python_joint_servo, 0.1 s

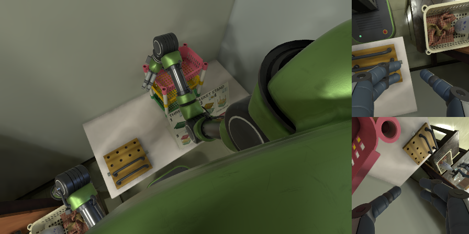R joints 5 16 110 12 -102 -132, 549 -153 399, -11 61 -79, -76 47 46, 32, tips 0 -25 145, 12 24 147, -12 24 147. L joints 3 -29 134 -43 -89 -115, 290 321 279, 0 9 -100, 26 96 9, 33, tips 0 25 145, 12 -24 146, -12 -25 146. Torso joints 766. Base. Camera 84 -32 1029, 35 -22 -91, -52 -85 0
right.servo_j([0.079, 0.276, 1.920, 0.205, -1.781, -2.312])
right.gripper.move(0.032)
right.move_thumb(0.000, -0.025, 0.145)
right.move_index(0.012, 0.024, 0.147)
right.move_middle(-0.012, 0.024, 0.147)
left.servo_j([0.060, -0.507, 2.343, -0.744, -1.555, -2.005])
left.gripper.move(0.033)
left.move_thumb(0.000, 0.025, 0.145)
left.move_index(0.012, -0.024, 0.146)
left.move_middle(-0.012, -0.025, 0.146)
torso.move(0.766)
base.move(0.000, 0.000, 0.000)

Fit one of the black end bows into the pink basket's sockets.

right.servo_j([-0.059, 0.223, 1.913, 0.165, -1.732, -2.298])
right.move_thumb(0.000, -0.025, 0.146)
left.move_index(0.012, -0.025, 0.146)
